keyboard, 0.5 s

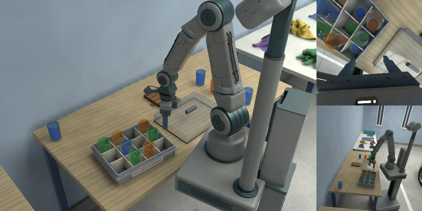R 29 934 1165, -1 100 -1, 15 1 99, 84. Base. Camera 1076, -1 59 81, 100 1 0

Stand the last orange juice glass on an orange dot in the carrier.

> d80 r1 w120
